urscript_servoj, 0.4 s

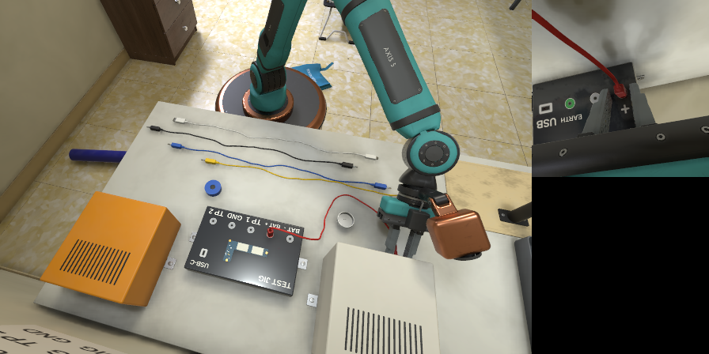R joints -39 18 97 -57 35 78, 816 471 54, 77 1 -63, -1 100 0, 26. Camera 998 236 607, -48 -13 -87, -25 97 -1
servoj([-0.6778, 0.3165, 1.6900, -0.9883, 0.6075, 1.3562])
rq_move(195)

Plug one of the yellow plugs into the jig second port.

servoj([-0.6948, 0.2322, 1.7002, -0.8714, 0.5976, 1.1772])
